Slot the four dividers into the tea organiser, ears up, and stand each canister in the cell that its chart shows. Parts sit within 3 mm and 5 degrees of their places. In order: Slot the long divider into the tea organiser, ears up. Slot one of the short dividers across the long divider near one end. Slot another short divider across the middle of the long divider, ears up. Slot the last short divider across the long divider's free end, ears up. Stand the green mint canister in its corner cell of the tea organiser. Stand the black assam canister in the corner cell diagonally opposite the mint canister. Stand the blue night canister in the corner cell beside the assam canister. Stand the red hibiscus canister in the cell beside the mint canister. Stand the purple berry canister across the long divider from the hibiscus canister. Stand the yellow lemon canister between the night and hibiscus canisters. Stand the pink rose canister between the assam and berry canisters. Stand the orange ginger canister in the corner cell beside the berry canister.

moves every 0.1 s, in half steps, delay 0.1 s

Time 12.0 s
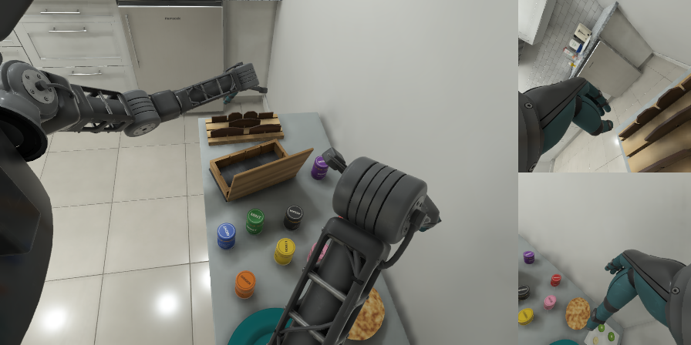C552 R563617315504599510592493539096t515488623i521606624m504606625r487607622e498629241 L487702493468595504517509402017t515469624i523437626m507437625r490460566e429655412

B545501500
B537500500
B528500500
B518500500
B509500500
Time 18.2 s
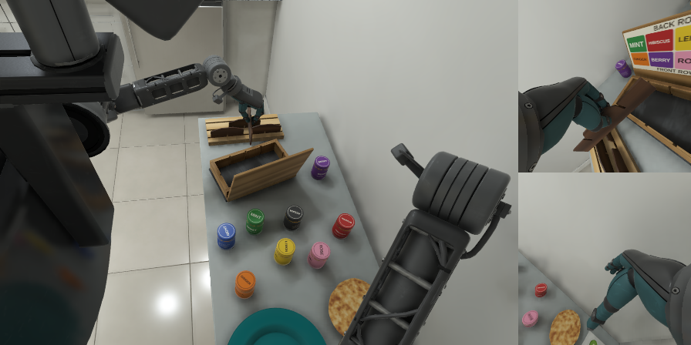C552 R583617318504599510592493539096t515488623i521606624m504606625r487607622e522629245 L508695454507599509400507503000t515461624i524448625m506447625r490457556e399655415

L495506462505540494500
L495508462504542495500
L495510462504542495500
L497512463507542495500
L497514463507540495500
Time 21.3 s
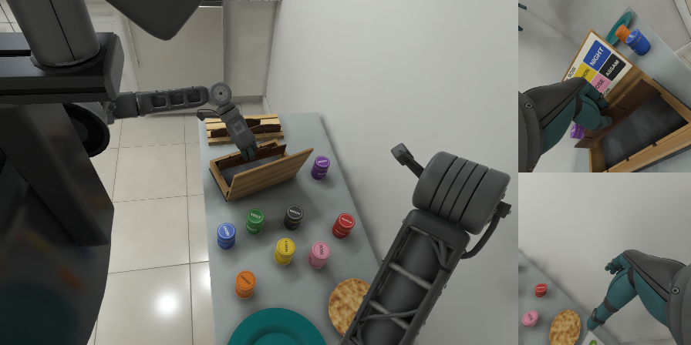C552 R583617318504599510592493539096t515488623i521606624m504606625r487607622e522629245 L507709428535593508453511588000t515461624i524448625m507447625r490457556e400656414

hold
L500502500498496497500
L499504498499492496500
L499506498
L500504500500498500500
L502504503
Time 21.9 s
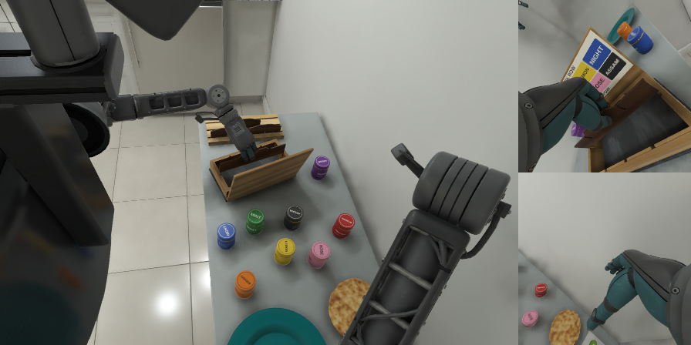C552 R583617318504599510592493539096t515488623i521606624m504606625r487607622e522629245 L507709428536593508450512586000t515461624i524448625m507447625r490457556e399657413

L501508502498500501500
L502510499
L502506499
hold
Lt503483493
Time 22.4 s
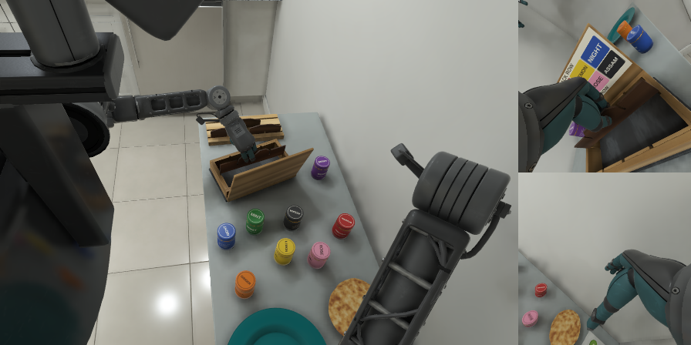C552 R583617318504599510592493539096t515488623i521606624m504606625r487607622e522629245 L507711428536593508450512586000t515461624i524448625m507447625r490457556e399657413

L500502500
hold
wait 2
L501502502
L501504502499500498500
L501506502501500497500
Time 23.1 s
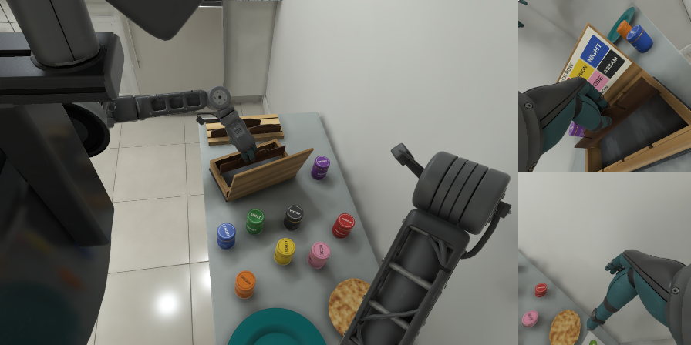C552 R583617318504599510592493539096t515488623i521606624m504606625r487607622e522629245 L507712429536593508450512586000t516461624i524448625m507447625r490457556e400657413

L500508500502500496500
L497508499502500496500
L497506499
L497504499501500497500
hold
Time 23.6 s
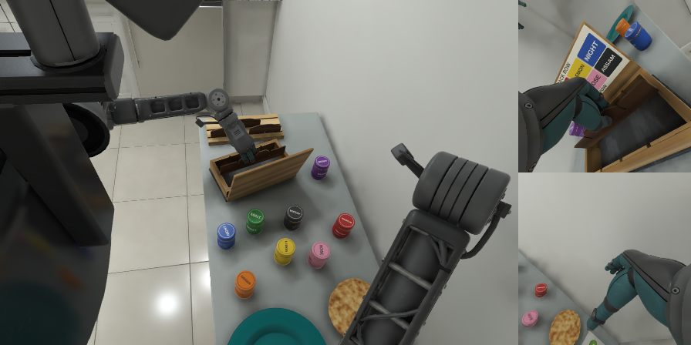C552 R583617318504599510592493539096t515488623i521606624m504606625r487607622e522629245 L507713429538592508450513586000t516461624i524448625m507447625r490457556e399658411

hold
hold
hold
hold
L500504500501500502500
L500508500
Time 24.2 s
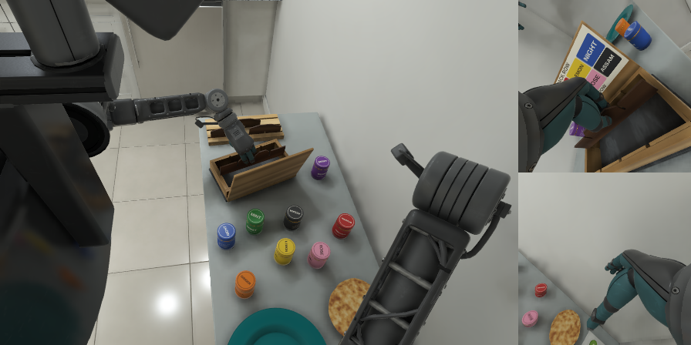C552 R583617318504599510592493539096t515488623i521606624m504606625r487607622e522629245 L507713429539592509451513586000t515461624i524448625m507447625r490457556e399658411

L499512498499500503500t504483494i496511495
L499512498
L499512498
L499512498
L500512500
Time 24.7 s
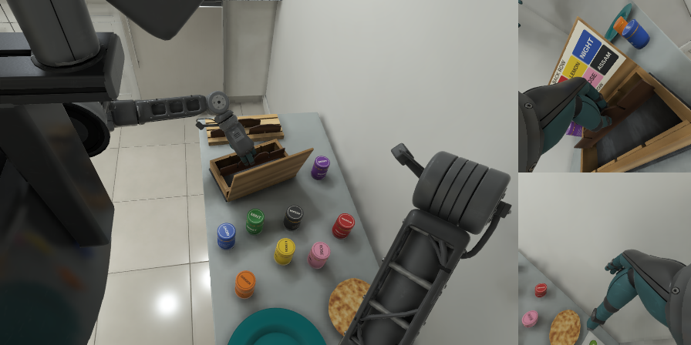C552 R583617318504599510592493539096t515488623i521606624m504606625r487607622e522629245 L507716429538592509450512586000t515461624i523448625m507447625r490457556e400659411

L497512499
L499510498
L499510498499500503500
L499512498
L497512499
